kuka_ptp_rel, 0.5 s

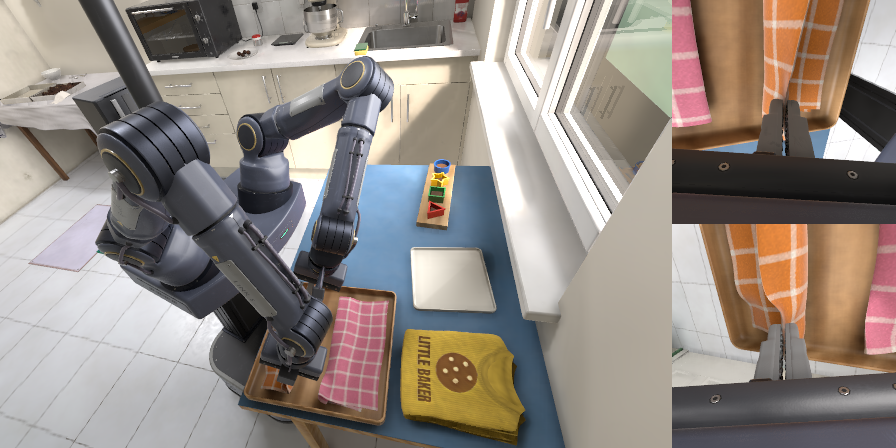R joints -17 50 -28 103 -7 50 -103, 387 -233 62, -35 -11 -93, 89 28 -36, 3. L joints -5 65 33 101 -41 53 -7, 330 -48 62, -34 -11 -93, -89 -28 36, 3. Torso joints 523. Base. Camera 679 -377 716, -43 59 -68, 86 49 -12

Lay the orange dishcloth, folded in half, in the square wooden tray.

R: PTP_REL {A1 2.56, A2 11.28, A3 1.82, A4 -14.31, A5 1.03, A6 10.88, A7 1.13}
R: GRIP(5.7)
L: PTP_REL {A1 5.31, A2 7.86, A3 0.28, A4 -10.86, A5 3.64, A6 7.16, A7 -10.76}
L: GRIP(5.1)
